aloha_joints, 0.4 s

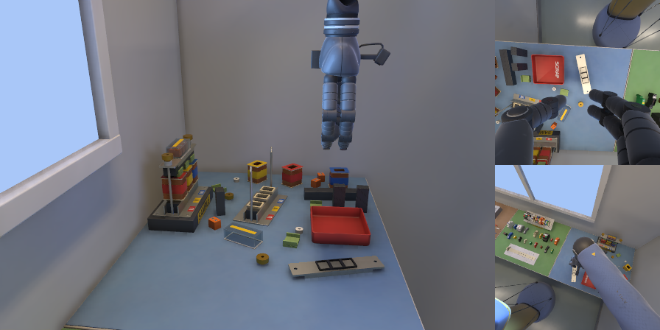R joints 122 65 -133 129 -72 2 55, 555 -416 1127, 0 1 -100, -7 100 1, 38, tips 0 -31 177, 15 29 178, -15 29 178. Torso joints 900. Base. Camera 562 317 1322, 20 -92 -34, -98 -21 -1
[2.127, 1.141, -2.317, 2.249, -1.249, 0.027, 0.963, 0.25, 0.000, -0.031, 0.177, 0.015, 0.029, 0.178, -0.015, 0.029, 0.178, 0.900, 0.000, 0.000, 0.000]

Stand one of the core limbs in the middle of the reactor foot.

[2.048, 1.293, -2.320, 2.156, -1.259, -0.061, 0.737, 0.25, 0.000, -0.031, 0.177, 0.015, 0.030, 0.178, -0.015, 0.030, 0.178, 0.899, 0.000, 0.000, 0.000]
